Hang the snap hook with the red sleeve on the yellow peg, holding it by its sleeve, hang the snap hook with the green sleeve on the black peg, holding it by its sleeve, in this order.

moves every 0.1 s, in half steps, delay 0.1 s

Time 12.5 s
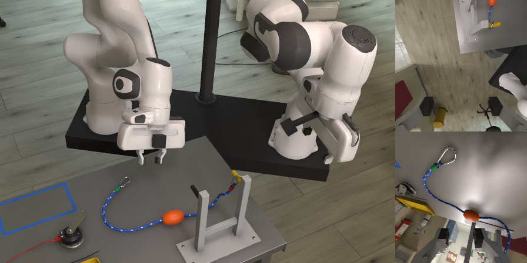C542 R480769501494585447591527533035e443671617 L580702455492600499467498594080e567690565

R429542494499584471500
R437540494499572478500
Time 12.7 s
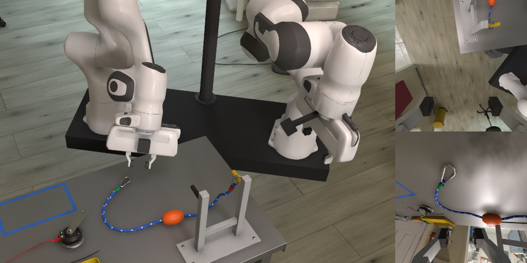C542 R474772500488585449598518507035e444671616 L580702455492600499467498594080e567690565

R449534494498556484500
R466526494498538490500
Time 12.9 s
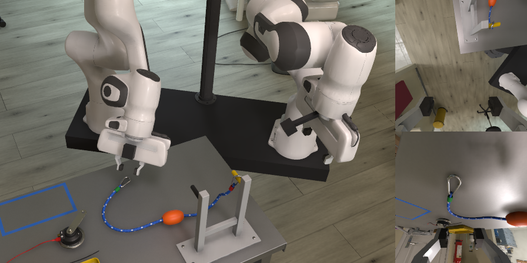C542 R465778500481587455595506470035e443671613 L580702455492600499467498594080e567690565

R479518497499524494500
R490508500500512498500
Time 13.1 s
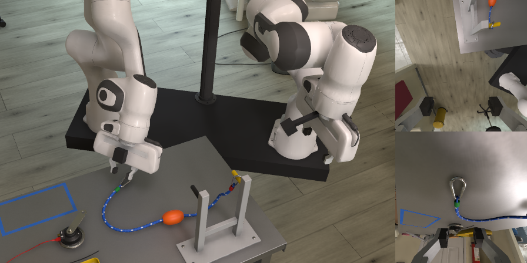C542 R460781499477588457589501455035e443671609 L580702455492600499467498594080e567690565

hold
hold
